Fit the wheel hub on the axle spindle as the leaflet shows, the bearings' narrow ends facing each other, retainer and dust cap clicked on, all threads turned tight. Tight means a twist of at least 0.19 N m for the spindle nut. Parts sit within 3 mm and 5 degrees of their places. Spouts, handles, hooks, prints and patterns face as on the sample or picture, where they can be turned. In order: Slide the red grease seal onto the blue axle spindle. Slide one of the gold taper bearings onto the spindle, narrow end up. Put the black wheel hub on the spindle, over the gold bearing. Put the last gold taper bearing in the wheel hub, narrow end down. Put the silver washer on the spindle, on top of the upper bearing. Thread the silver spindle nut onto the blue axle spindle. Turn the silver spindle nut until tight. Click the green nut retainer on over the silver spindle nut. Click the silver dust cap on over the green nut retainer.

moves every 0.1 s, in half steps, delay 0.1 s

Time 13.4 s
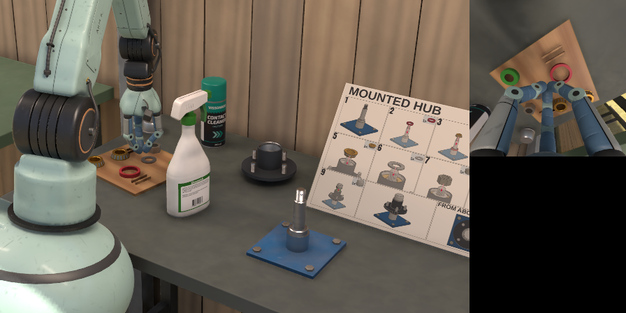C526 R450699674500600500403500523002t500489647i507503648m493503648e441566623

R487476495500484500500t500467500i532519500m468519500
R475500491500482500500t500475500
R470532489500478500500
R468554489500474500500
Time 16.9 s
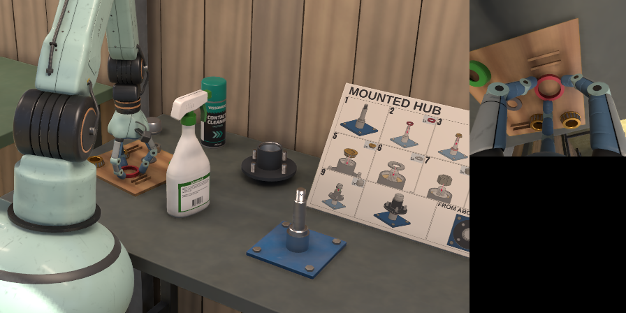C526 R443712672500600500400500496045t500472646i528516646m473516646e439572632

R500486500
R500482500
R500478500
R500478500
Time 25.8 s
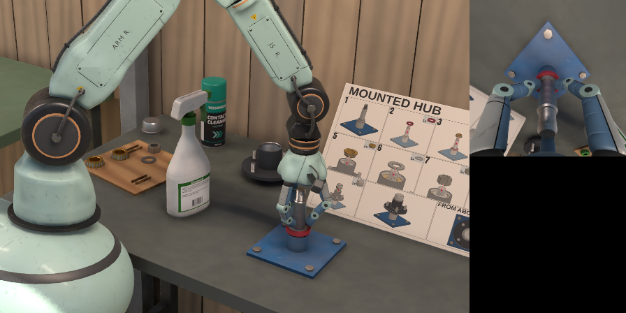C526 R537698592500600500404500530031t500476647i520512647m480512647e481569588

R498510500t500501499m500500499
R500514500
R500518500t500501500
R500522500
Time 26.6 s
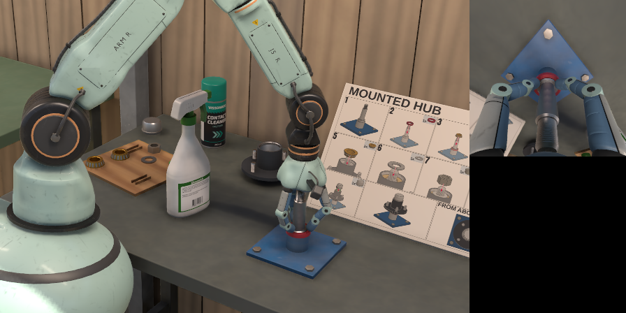C526 R537701592501600500405501530028t500477646i518511644m481512644e483571589

Ri486492494m515491494
R498524498500500502500m514491494
Ri487492494
hold
hold
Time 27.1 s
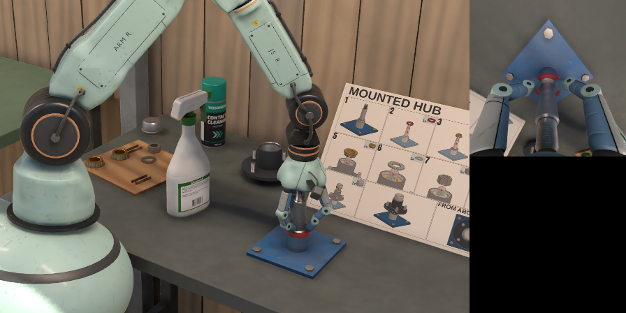C526 R537701592501600500404501529027t500477646i518510644m481511644e483571589

R498528500
R498532500
R498534500
hold
Rt500513495i485491494m516490494
Rt500514494i485491493m516490493
R498530498
R498518498t500505497i493496497m508495497
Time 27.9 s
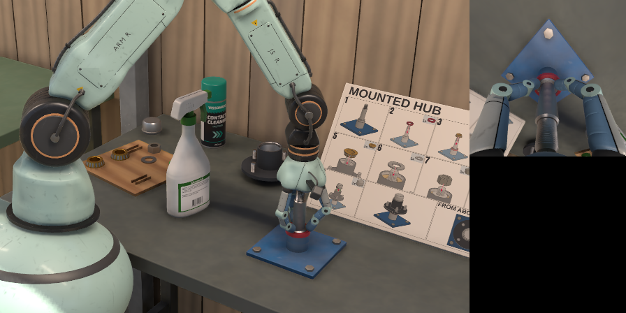C526 R537701592501600500404501530027t500477646i518510644m481511644e483571589

R498500500t500490501i509505502m492504502
R500478500t500479501i520511502m481510502
R500452498t500478501i522513502m479512502
R500426498500498500500t500486500i515509501
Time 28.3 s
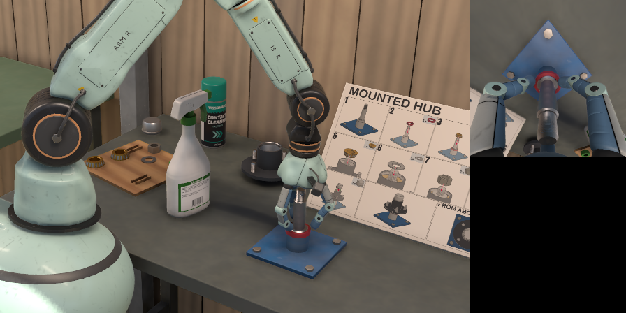C526 R537698592500600500404500530052t500464647i529516646m471516646e482570588

R500406500500496500500t500495500m494504500
R500404500500496500500
R499414504500496500500
R493442523500496502500
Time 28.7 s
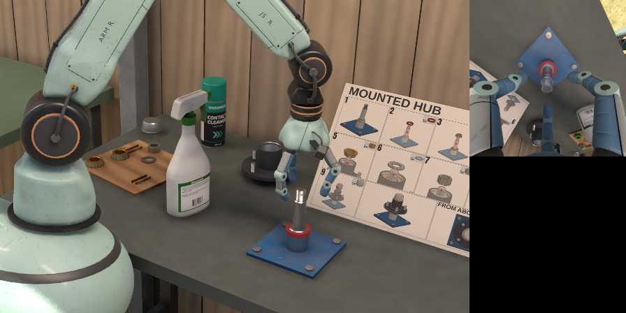C526 R537678592501600500404500527074t500455646i539522646m462522646e471562586

R484474546500496502500
R476500573500494500500
R468514591500494500500
R465522597500494500500
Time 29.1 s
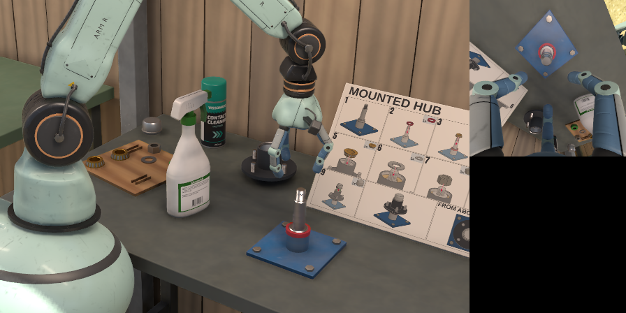C526 R533673605500600500403500523074t500455646i539522646m462522646e465559588

R463526598500494500500
R463526598502494500500
R463528596502494500500
R459528596502494500500
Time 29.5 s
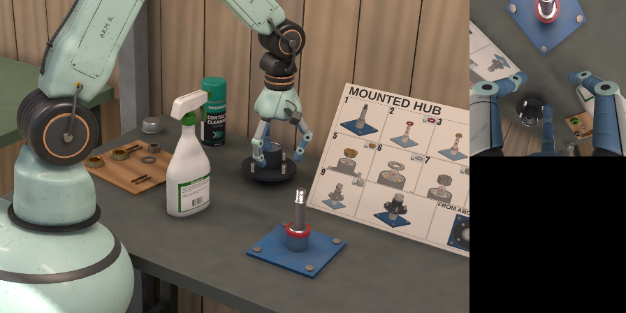C526 R524679627500600500402500519074t500455646i539522646m462522646e464561596

R457526595502494500500
R454524592502494500500
R448524591502494500500
R443522586500494500500
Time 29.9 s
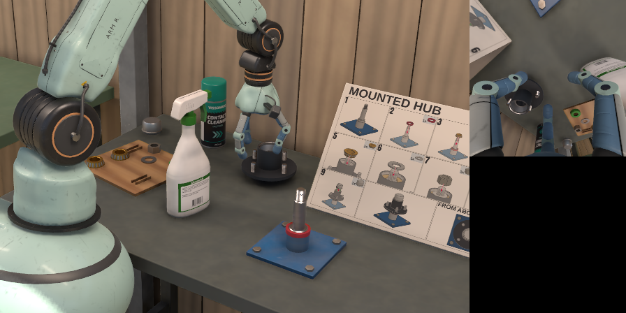C526 R513685650500600500401500514074t500455646i539522646m462522646e463565608

R438520583500494500500
R428520579502494500500
R422516571502494500500
R415514564502494502500
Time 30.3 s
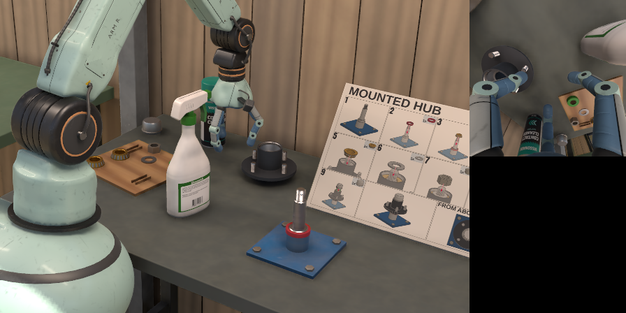C526 R500689666501600499400501510074t500455646i539522646m462522646e460567615

R410514559502494502500
R407512554502494500500
R406512548502494500500
R403514543500494500500
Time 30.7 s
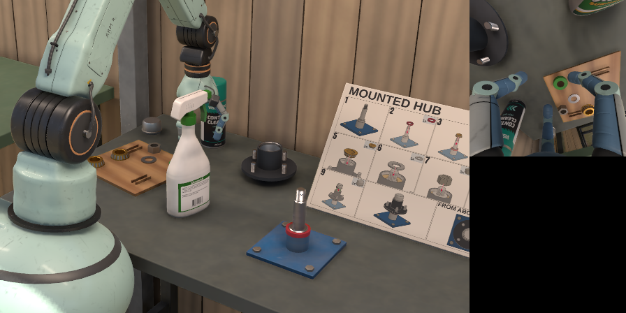C526 R477692680501600500400501505074t500455646i539522646m462522646e451569623

R404514539500494502500
R398514536502494502500
R399514532502494500500
R398516529500494500500
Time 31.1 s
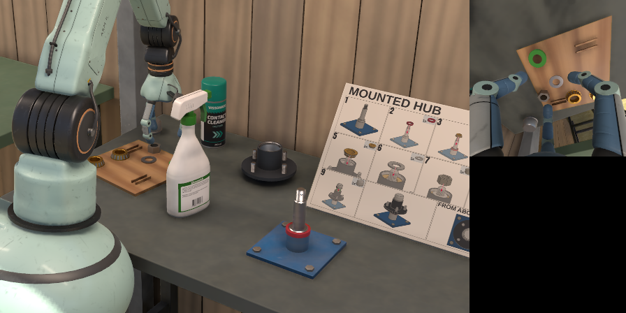C526 R458695687500600500400500501074t500455646i539522646m462522646e445570627

R402518528500494502500
R413524525
R428530520502496500500
R459536512
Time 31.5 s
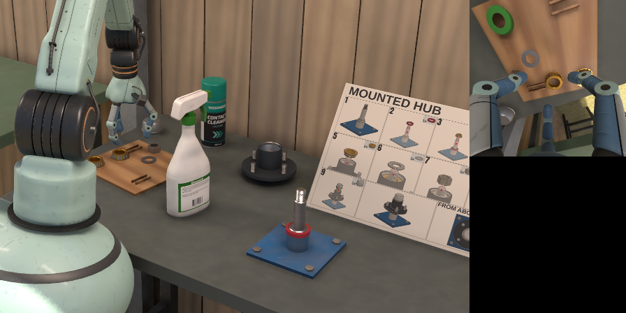C526 R435700694501600500400501497074t500455646i539522646m462522646e434574635

R487538503500498502500
R500524500500498502500
hold
hold
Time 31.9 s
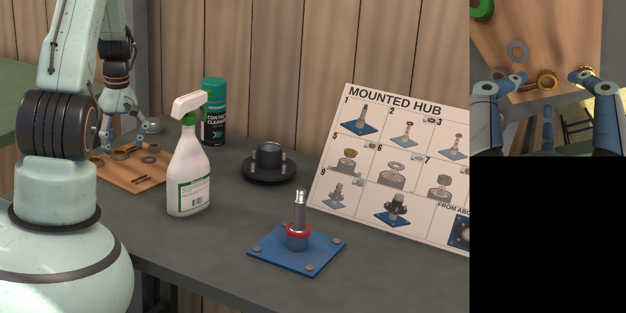C526 R434705694500600500400500495074t500455646i539522646m462522646e434577638

R502510498t500505500i496498500m504498500
R502520500
R502524500t500505500i496497500m504497500
R502522500t500505500i496497500m504498500
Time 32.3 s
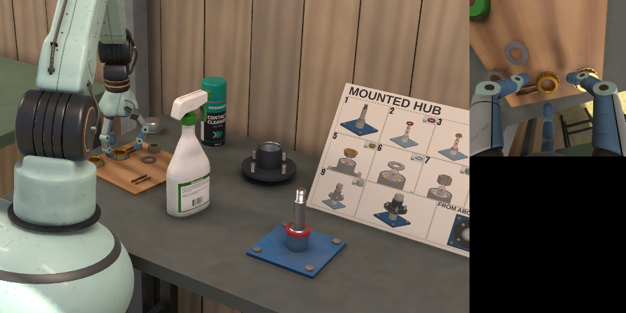C526 R434708694500600500400500495067t500459647i536521647m465521646e434578639

R500518500t500505500i496497500m504498500
R500510500t500505500i496498500m504498500
Rt500505500i495498500m503498500
Rt500505500i496498500m503498500
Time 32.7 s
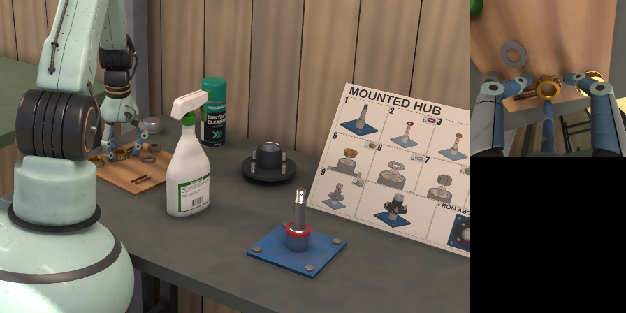C526 R434711694500600500400500495055t500465647i531518647m469518646e434581641

Rt500505500i496498500m503498500
Rt500505500i496497500m503498500
Rt500505500i496497500m503498500
Rt500505500i496498500m503498500
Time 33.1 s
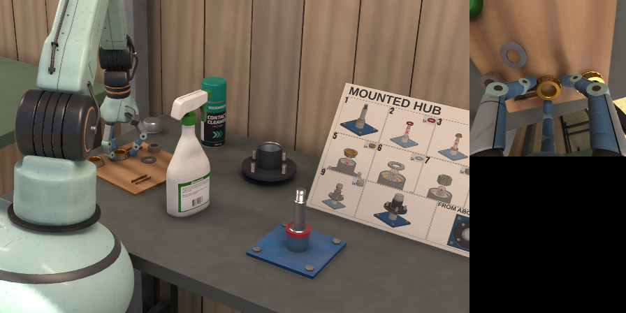C526 R434711694500600500400500495045t500471647i527515647m472516646e434581641

Rt500505500i496498500m503498501
Rt500505500i496498500m499500501
Rt500499500i498499500
Rt500503499i495497498m505497498
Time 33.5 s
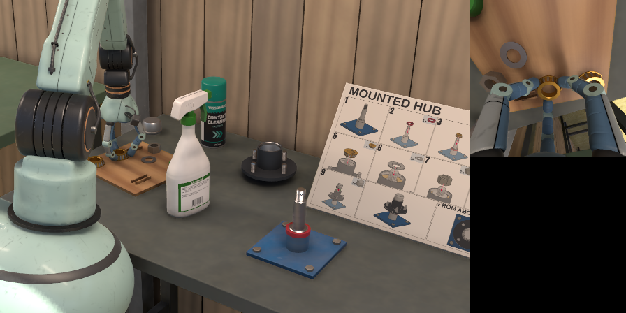C526 R434711694500600500400500495039t500476647i523514647m473515647e434581641

Rt500507497i490494496m511494496
Rt500506498i493496497m509495497
Rt500506497i492496496m509495497
Rt500507497i491495496
R500498500
R500492500t500506498i492496497
R500482500
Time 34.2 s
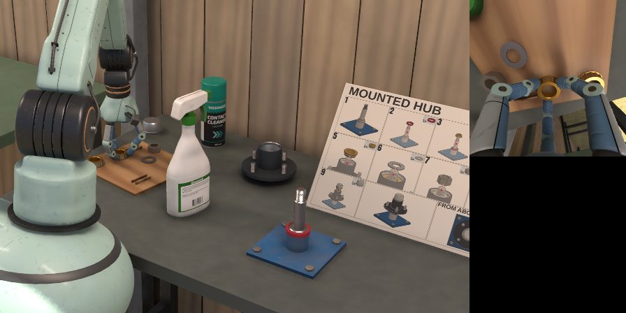C526 R434711694500600500400500495035t500477646i522512646m475514646e434581641

R500466500
R504456499500502500500t500502500i497498499m504498499
R524456491500504500500t500502500i498499500m503499500
R550462484500504500500t500499503i502501504m499501503
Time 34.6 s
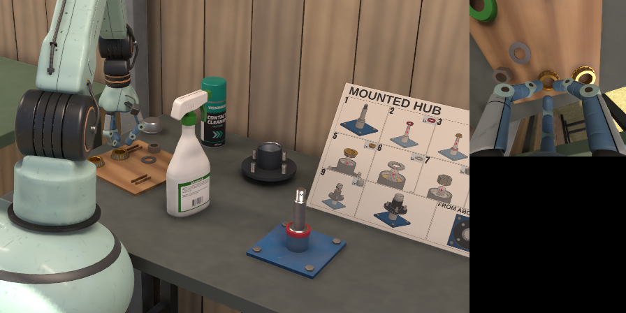C526 R435703694500600500400500496021t500482644i515509643m482510644e434577637

R575472475500506500500t500500502i501501503
R569484476t500501502i500500502m501499502
R535492487t500504500i497498500m503498500
Rt500505500i496498500m504497500
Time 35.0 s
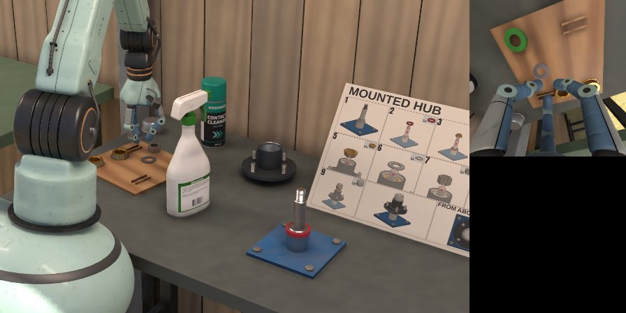C526 R449698689500600500400500499020t500484647i516509646m483510647e440572631

Rt500505500i496498500m504498500
R500500500t500505500i496498500m504498500
Rt500505500i496498500m504498500
Rt500505500i496497500m504497500
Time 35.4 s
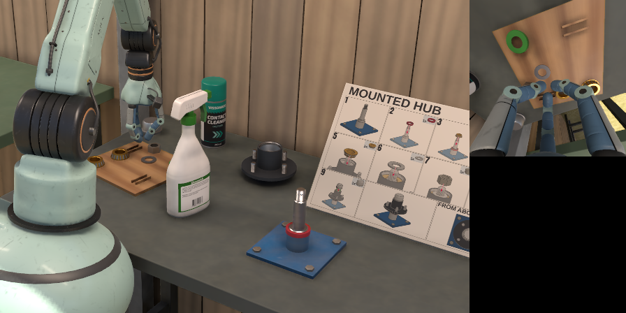C526 R449698689500600500400500499009t500490647i511507647m487507647e440572630

Rt500505500i496497500m504497500
Rt500499500i502501500m499500500
R500486500t500481500i514508500m488507500
R500468500500502500500t500474500i524514500m477514500
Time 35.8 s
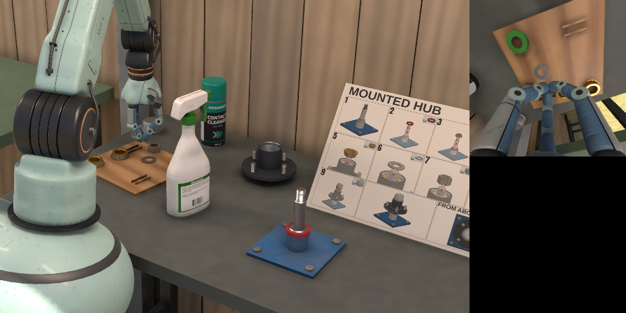C526 R449697689500600500400500499005t500492647i510506647m489506647e440572630

R489468504500504500500t500475500
R474482509500504500500t500484500
R454506517500504500500
R438524524500504500500
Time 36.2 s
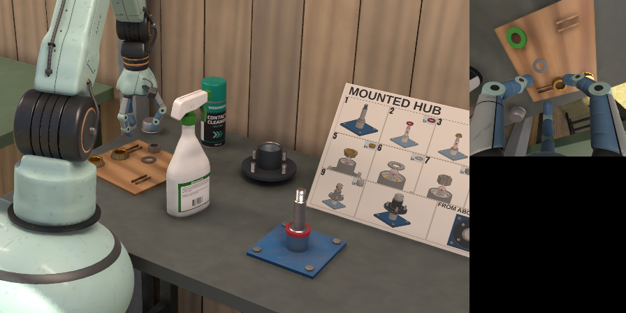C526 R445692690500600501400500502057t500463647i532518647m468518647e439569628

R443538521500504500500
R458546514500506500500
R478544508
R491536504
